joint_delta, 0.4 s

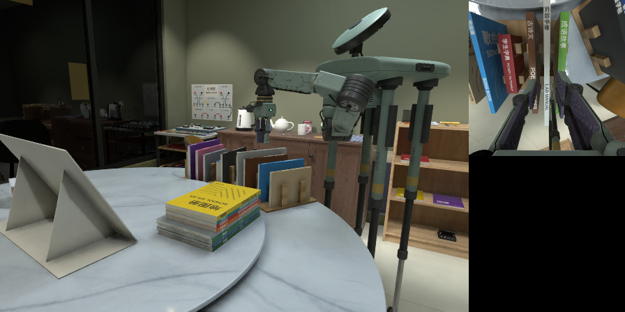R joints -58 113 64 124 57 97 -76, 556 -71 195, 0 0 -100, 4 -100 0, 28. Torso joints 599. Base. Camera 1203 956 379, -44 -88 -21, -90 45 1

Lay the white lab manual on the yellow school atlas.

R498494506506506493500500 B500500500
